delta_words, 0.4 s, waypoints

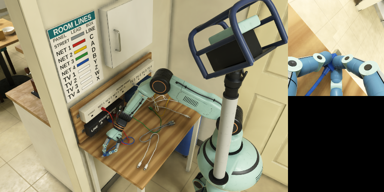R -230 1157 867, -48 64 -60, -88 -34 34, 6, tips 0 -16 146, 2 1 144, -12 8 146. Base. Camera 1200, 0 64 76, 100 1 0

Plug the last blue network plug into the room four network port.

R right 20 up 41 away 28 tipnear 1 cw 6 close 6t500506497i497499498m507492495 B500500500
